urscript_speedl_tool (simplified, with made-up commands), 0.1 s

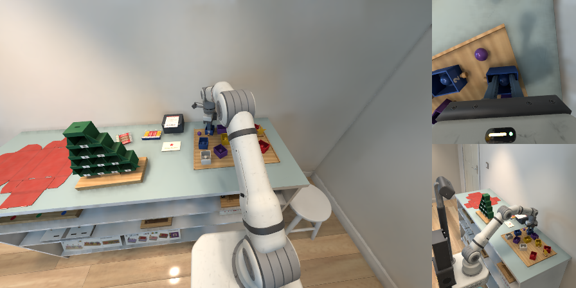R -38 553 710, 0 100 0, 18 0 98, 24. Base. Camera 584, 0 69 72, 100 0 0

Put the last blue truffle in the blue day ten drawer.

speedl(in_tool([0.001, 0.002, 0.005, 0.00, 0.00, 0.00]), a=5)
rq_move(185)
set_base([0.000, 0.000, 0.00])
